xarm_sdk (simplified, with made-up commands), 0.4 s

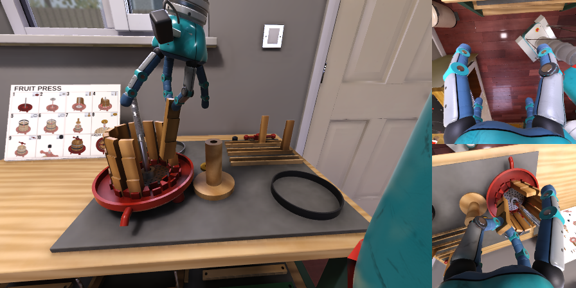R 410 -231 245, 25 12 -96, 96 -11 24, 6, tips 0 -10 122, 78 0 121, 0 9 122, -75 0 122. L 411 290 403, 0 0 -100, 0 -100 0, 126, tips 0 73 123, 73 0 123, 0 -73 123, -73 0 123. Base. Head -46 24. Camera 141 -66 298, 63 -66 -41, -72 -70 0
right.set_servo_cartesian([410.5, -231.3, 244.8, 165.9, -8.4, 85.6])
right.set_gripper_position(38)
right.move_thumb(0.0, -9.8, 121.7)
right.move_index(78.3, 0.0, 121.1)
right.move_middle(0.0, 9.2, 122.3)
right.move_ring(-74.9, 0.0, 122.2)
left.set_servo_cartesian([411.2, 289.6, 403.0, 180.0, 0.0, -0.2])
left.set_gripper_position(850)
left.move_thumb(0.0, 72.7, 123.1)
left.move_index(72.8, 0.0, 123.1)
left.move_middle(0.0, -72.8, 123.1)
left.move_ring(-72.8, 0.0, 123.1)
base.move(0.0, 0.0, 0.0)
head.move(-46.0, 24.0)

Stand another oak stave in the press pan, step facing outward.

right.set_servo_cartesian([418.3, -198.4, 198.7, 166.9, -10.6, 79.2])
right.set_gripper_position(0)
right.move_thumb(0.0, 9.3, 108.6)
right.move_index(78.2, 0.0, 121.2)
right.move_middle(0.0, -18.9, 100.2)
right.move_ring(-74.8, 0.0, 122.3)
left.set_servo_cartesian([411.1, 289.3, 403.2, 180.0, 0.0, -0.1])
base.move(-0.2, 0.0, 0.0)
